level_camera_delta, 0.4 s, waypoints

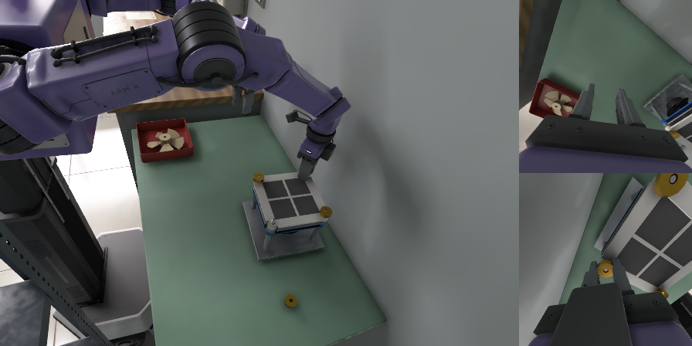R 199 546 552, 0 100 0, -55 0 -84, 27. L 8 502 774, 0 100 0, 67 0 -75, 40. Base. Camera 696, 9 71 69, 99 -13 0

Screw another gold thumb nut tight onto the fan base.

R500499500500593500473 L500500500500500500500 B500500500
